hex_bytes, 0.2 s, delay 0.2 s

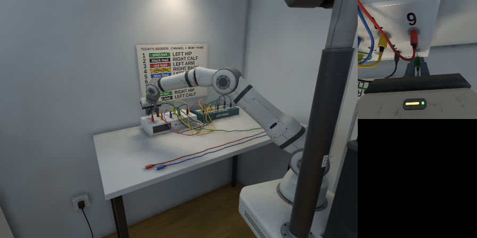R -193 316 1073, -30 76 58, -89 0 -46, 13. Base. Camera 427, -1 32 95, 100 4 0

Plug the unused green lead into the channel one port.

800800800800800800FFF800800800
